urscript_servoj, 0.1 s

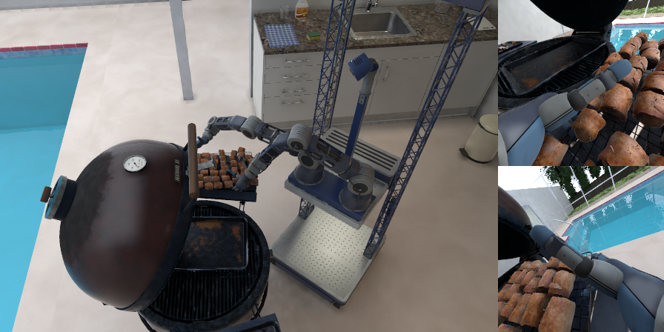R joints 84 85 -15 40 84 87 -30, 411 -738 373, 70 67 -26, 61 -74 -28, 81, tips 101 10 46, 23 120 81, 4 93 105, -8 47 102. L joints -67 54 8 96 86 -32 8, 450 -441 348, -1 -59 -81, -94 -27 21, 24, tips 101 -10 46, 17 -55 106, 5 -38 98, -8 -32 88. Torso joints 593. Camera 1501 473 2016, -53 -42 -74, -62 79 0
servoj([1.4719, 1.4807, -0.2602, 0.6894, 1.4584, 1.5188, -0.5267]) # right
rq_move(0) # right
set_thumb([0.101, 0.010, 0.046]) # right
set_index([0.023, 0.120, 0.081]) # right
set_middle([0.004, 0.093, 0.105]) # right
set_ring([-0.008, 0.047, 0.102]) # right
servoj([-1.1781, 0.9386, 0.1389, 1.6793, 1.4929, -0.5500, 0.1312]) # left
rq_move(180) # left
set_thumb([0.101, -0.010, 0.046]) # left
set_index([0.017, -0.055, 0.106]) # left
set_middle([0.005, -0.038, 0.098]) # left
set_ring([-0.008, -0.032, 0.088]) # left
set_torso([0.593])

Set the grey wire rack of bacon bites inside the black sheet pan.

servoj([1.4680, 1.4428, -0.2586, 0.7265, 1.4552, 1.5240, -0.5332]) # right
set_thumb([0.101, 0.009, 0.045]) # right
set_middle([0.005, 0.092, 0.105]) # right
set_ring([-0.008, 0.041, 0.100]) # right
servoj([-1.1703, 0.9033, 0.1509, 1.6831, 1.5371, -0.5563, 0.0716]) # left
rq_move(191) # left
set_index([0.017, -0.052, 0.105]) # left
set_middle([0.005, -0.034, 0.095]) # left
set_ring([-0.007, -0.028, 0.083]) # left
set_torso([0.594])
